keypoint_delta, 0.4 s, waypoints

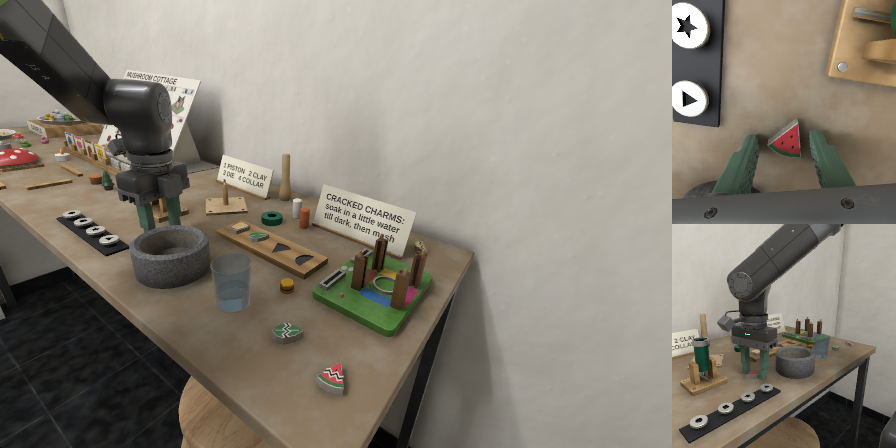R -306 296 540, 0 100 1, 35 -1 94, 46. Base. Camera 1114, 4 43 90, 100 -9 0

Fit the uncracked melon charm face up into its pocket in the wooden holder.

R499501500508499521493499479 B500500500
